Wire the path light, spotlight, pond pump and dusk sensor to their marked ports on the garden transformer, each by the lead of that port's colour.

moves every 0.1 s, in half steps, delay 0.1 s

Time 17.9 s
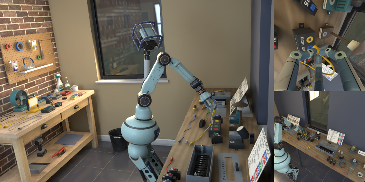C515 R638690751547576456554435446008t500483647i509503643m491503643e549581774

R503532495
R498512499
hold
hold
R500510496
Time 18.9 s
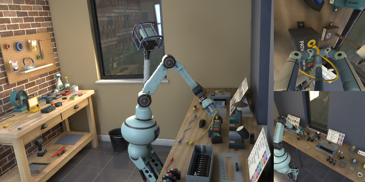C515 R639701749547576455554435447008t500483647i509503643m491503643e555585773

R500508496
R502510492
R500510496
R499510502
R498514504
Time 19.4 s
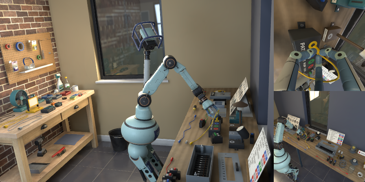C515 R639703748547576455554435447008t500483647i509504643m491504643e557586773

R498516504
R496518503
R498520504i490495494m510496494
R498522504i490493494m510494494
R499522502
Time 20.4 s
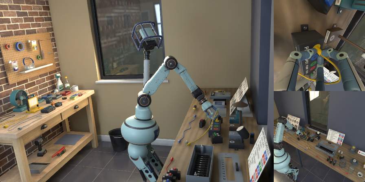C515 R638706749548575455553434447013t500483647i511509644m492509644e558588773

hold
hold
hold
hold
R501516494512500516500
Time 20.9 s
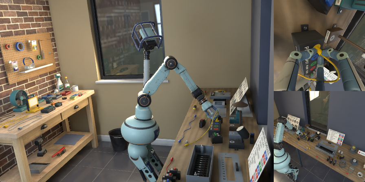C515 R638706749548575455553434447013t500483647i511509644m492509644e558588773

R503516490522500526500
R505520491521500523500
R505526496
R502530496
R502530496503500504500
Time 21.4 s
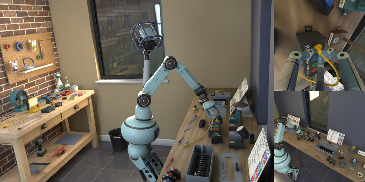C515 R638706749539585464560447440013t500483647i511510643m492510643e558587771

hold
hold
R503516495i494496498
R504504493
R504496493m506495497
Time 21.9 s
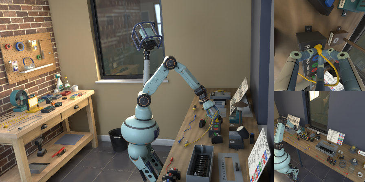C515 R638705749538585464561448440012t500483647i512508643m493508643e557587771

R503492495m506497497
R502492496i493500498m506500498
R501492498
Ri493500498
R500496500i494499498m506499498
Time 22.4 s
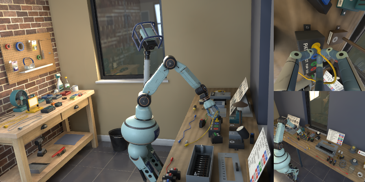C515 R639704748537586465561449440010t500483647i512506644m493505643e556586770

Ri494498497m506498497
Ri494498497m506497497
hold
Ri503504503m492505504
Ri503505503m490506504
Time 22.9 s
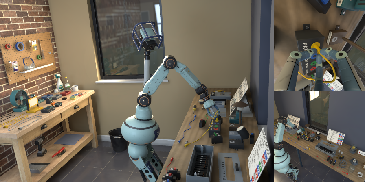C515 R639703748537586465561449440009t500483647i512504644m493504644e556586770

Ri503506504m489507504
R497498501i501503501m496503501
R496494503i501500500m500500499
R492484507i499499499m502499499
R489474512
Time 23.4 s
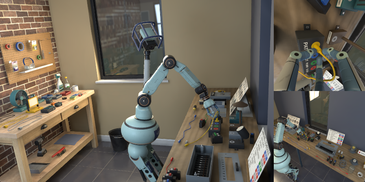C515 R638702749537586465561449440018t500483647i515509647m485509646e554585771

R480456519m501499500
R473438524
R467426530
R467428530
R479454521
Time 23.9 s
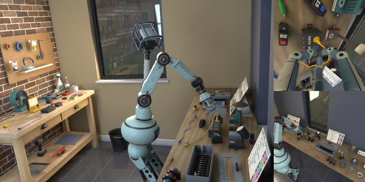C515 R631685756538586465561449440017t500483647i514509647m486508646e540576773

hold
hold
hold
R482506479496498507500
R463512455490492515500
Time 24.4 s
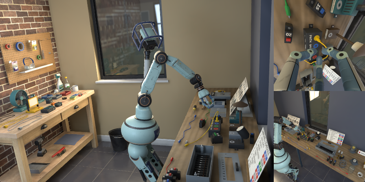C515 R629684755536586464563449441017t500483647i514509647m486508646e538575773

R446518432482482529500
R435522416474474543500
R434524413474466552500
R435524416475462557500
R436522421481460560500
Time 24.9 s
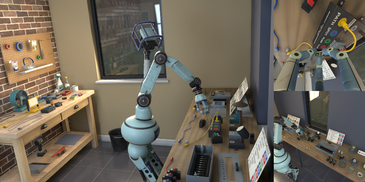C515 R611689733513587453591471471017t500483647i514509647m486508646e539576769

R439522425484460562500
R443520425489460562500
R443522425494460565500
R443522425501464564500
R441524424505466565500
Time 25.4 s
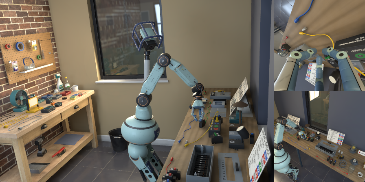C515 R594695713482583447596527509017t500483647i514509647m486508646e547581762

R441530421512468566500
R438542418518472567500
R441560421523476563500
R447574430524480556500
R464570453516488536500
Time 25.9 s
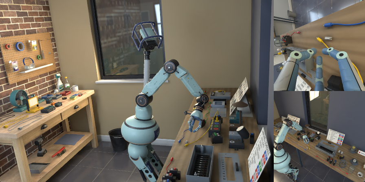C515 R577708692449572453561569540017t500483647i514509647m486508646e560595746

R481556476508494518500
R491532491
R497510496
R500500500500500500500
R500500500
hold
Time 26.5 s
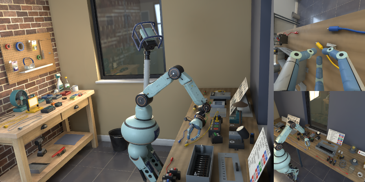C515 R574716689444569455554572544017t500483647i514509647m486508646e564602742

R498500499t500495500i505502500m495503500
R489498491506496494500
R477498480511490488500
R464502471513488484500
R458508465513488484500
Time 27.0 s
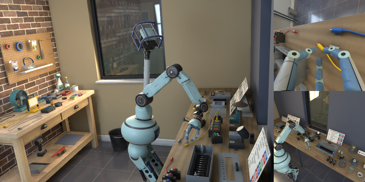C515 R570716685452576456556565552027t500478647i519511647m481511646e558597740

R461514467512490486500
R467520473510492490500
R479522484506496494500
R489522491
R500514491
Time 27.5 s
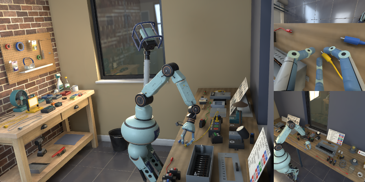C515 R563722679461583460558556559028t500478647i519511647m481511646e553595735

R509506489
R516504488
R521502487
R526500487
R527500488
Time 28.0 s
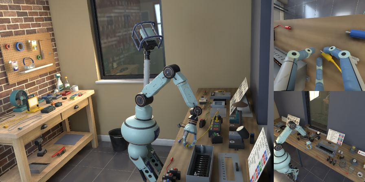C515 R567722676461583460558556559028t500478647i519511647m481511646e555598733

R525500491
R524496497
R519486503498502504500
R514478508494502506500
R506484506
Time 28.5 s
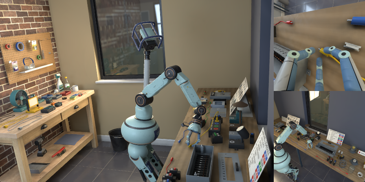C515 R573720676459581459557558558028t500478647i519511647m481511646e557600735

R501494503
hold
hold
hold
hold
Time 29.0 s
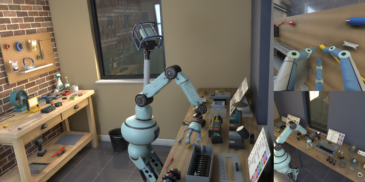C515 R573719676458581458557559557028t500478647i519511647m481511646e557599735

hold
R517488523491504509500t500505500i495498500m504498500
R530478544484508516500
R530484541484508516500m504498500
R519496524488506514500t500504498i496497498m504498498
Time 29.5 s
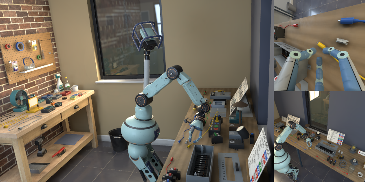C515 R578716682450573453553569550019t500483647i515509647m484509647e563602740

R506502510493504508500t500501500i499499500m502499500
R501502503
R500500500t500499501
hold
R496502498500504500500
R483512493500524500500
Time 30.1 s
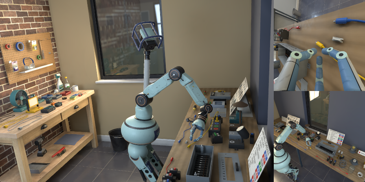C515 R578716684446570453552572546017t500484647i514508647m486508646e565604740

R468524487500542500500
R471528486500532500500
R481526489
R489518494
R495514497
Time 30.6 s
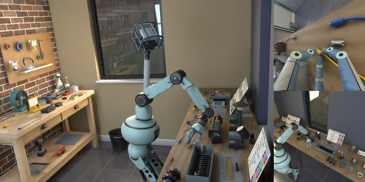C515 R572721681437569465560572534017t500484647i514508647m486508646e566611734

R498512499
R501510498
hold
Ri500501500
hold
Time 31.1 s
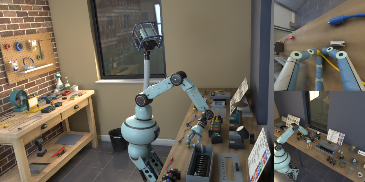C515 R572724681437569465560572534016t500484647i514507646m486508646e567612733

hold
Ri485492492m514492492
Ri484492491m515491491
Rm515491491
Rm515493490
Rm515495490
hold
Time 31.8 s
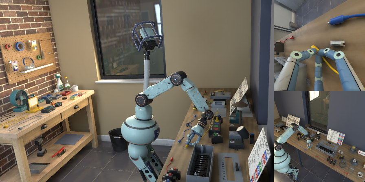C515 R572724681437569465560572534005t500483647i508500642m494500642e567612733

Ri490500495m514497491
Rm513497491
Ri489501495
hold
hold
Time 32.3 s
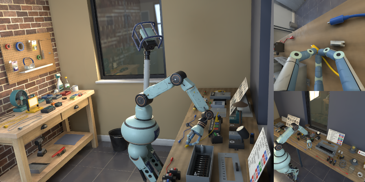C515 R572724681437569465560572534005t500483647i508500642m494500642e567612733

hold
Ri508505500m491505502
Ri507504499m492505501
Ri507504499m492504500
Ri507505502m491505503
Ri502504504m497503504
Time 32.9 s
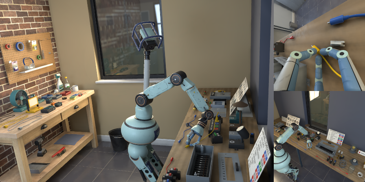C515 R572724681437569465560572534014t500483647i514504641m487505642e567612733

Ri498502503m501502503
Ri496501502m503501502
Ri497500502
Ri499501502m501500501
hold
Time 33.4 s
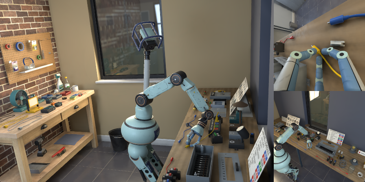C515 R572724681437569465560572534016t500483647i514507647m486508647e567612733

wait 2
R495502497i499501500
R490502492i499502500
hold
R496502498i501503501
Ri502504501m500501501
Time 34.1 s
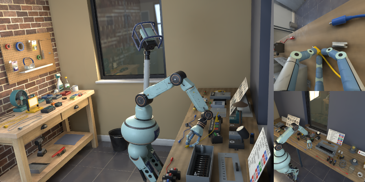C515 R571724680437569465560572534014t500483647i512507646m487507646e566612733

Ri503504502m500502501
Ri493497499m510496498
Ri485492491m516492491
hold
Rm511495492
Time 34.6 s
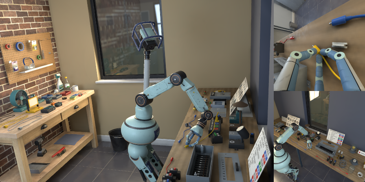C515 R571724680437569465560572534007t500483647i509503644m492502644e566612733

Ri488499494m510500495
Ri489501495
Rm510501496
hold
Rm510500495
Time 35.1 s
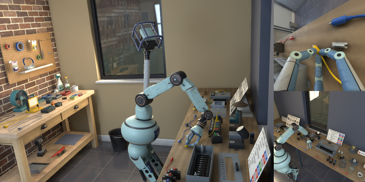C515 R571724680437569465560572534008t500483647i509503644m491503644e566612733

hold
hold
R505472503500500496500
R512442507502502492500
R517410511504506480500
R520390513508510468500
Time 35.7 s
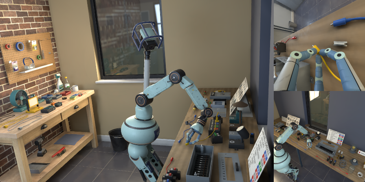C515 R573716681440573466564569534008t500483647i509504644m491503644e561602736

R524380518512512458500
R533384523514510453500
R549394536517504452500
R565416547520498452500
R580442558523494454500
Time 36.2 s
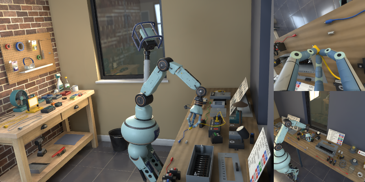C515 R584686689474594480588532535008t500483647i509504644m491503644e540581748

R589466563527490455500
R598486568529488456500
R597498569529488459500
R597504572528490461500
R600504571526490462500
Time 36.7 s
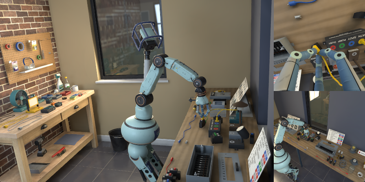C515 R610680707514599503588486545008t500483647i509504644m491503644e539579751

R600504571525490463500
R599508573524490465500
R601514569521492466500
R601522565517494468500
R601542558516496475500
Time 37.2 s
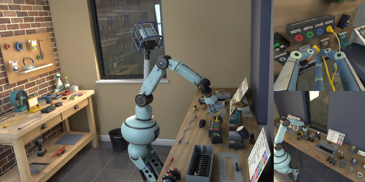C515 R638680726543587524574451545008t500483647i509504644m491503644e547584750

R597562547515498481500
R589582529512500486500
R578594516510502490500
R557584509
R538564505504500497500
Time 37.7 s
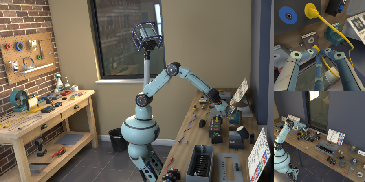C515 R662698735554577533567436539008t500483647i509504644m491503644e565601745

R520536504
hold
hold
hold
hold
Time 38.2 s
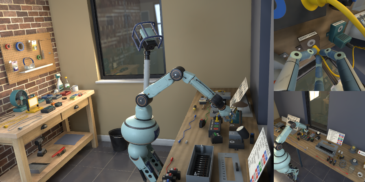C515 R666705736555576534566436539008t500483647i509504644m491503644e567605744

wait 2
R503508499
R504516500
R504516502
R502510501
R505508498
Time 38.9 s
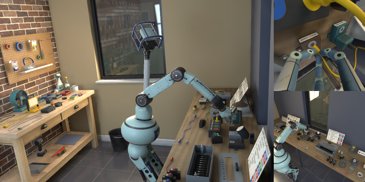C515 R666707736555577534566436539008t500483647i509504644m491503644e569607744

R507510499
R504512500
R498512499499500502500
R496514500496500507500
R497516501493500512500
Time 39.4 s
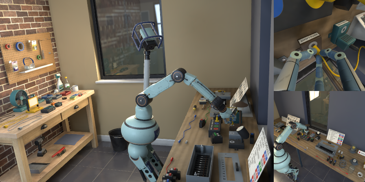C515 R667710736553578533567437539009t500484647i508506644m491505645e570609744

R500518500490500515500
R500520500490502515500
R498524499492502514500
R498528499494500511500i490492494m511494494
R498532499i490492494
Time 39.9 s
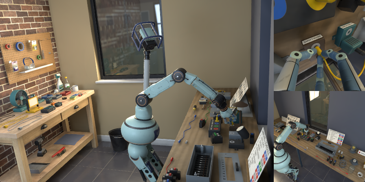C515 R667711735546584527573447543013t500483647i508511645m490510645e571610746

R497536501i492494496
Rm509494496
hold
R499532502
hold
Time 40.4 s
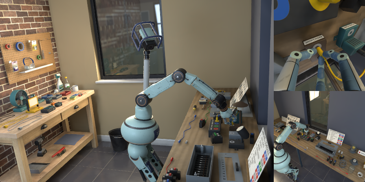C515 R666712735546585527573447543017t500483647i508515644m490513645e572610745

R499530502
R496520503502500501500
R494510503506500497500
R494502506508498493500
R497498505507498492500i492493496
R499504502500500500500i492497497m509496496
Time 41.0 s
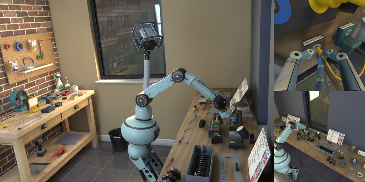C515 R665711736550581531570441541012t500483647i509509644m490509645e570608744

R500512500495500509500i493499497
R500518500493500512500m508497497
R500522500493500512500i493497497m508495497
R497528501494500511500
R497528501
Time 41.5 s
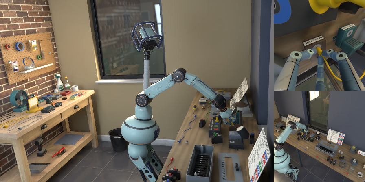C515 R665712735545585527573447543014t500483647i509511645m490511645e571609746

R499530502
Rm506494498
Ri494495498
hold
R502526505
R502516505
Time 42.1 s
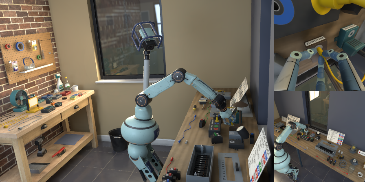C515 R665712735545585527573447543016t500483647i509513645m491512645e571609745

R503504506
R504498505
R504494505m507496498
R503492504i494499498m507499498
R501494503i495500498
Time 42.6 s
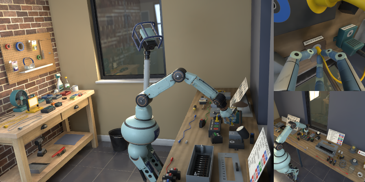C515 R666711736544586527574449544011t500483647i509508645m490507646e571609746

R500496500i495500498m506501498
Ri495499498m506500498
hold
hold
Ri507501502m495502500
Ri508502502m494503500
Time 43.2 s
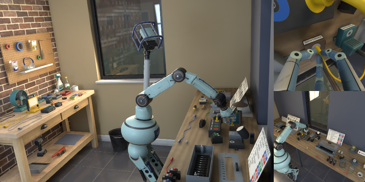C515 R666710736544586526574449544011t500483647i509507646m489506647e571608746

R497496501i508502502m494503500
R494494499i503501500m497501500
R491486495i500500499m500500501
R487474491i498500499m501499500
R476454485
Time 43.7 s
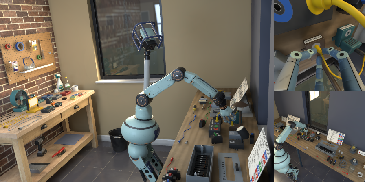C515 R664706735544586526574449544018t500483647i515508646m485509647e569606746

R467440482
R462426477
R461426476
R475454486
R491486495
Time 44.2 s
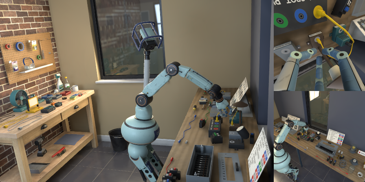C515 R655690729544586526574449544017t500483647i514509646m485508647e559594747

hold
hold
R477490508505508503500
R452478517513518505500
R426466530525532509500
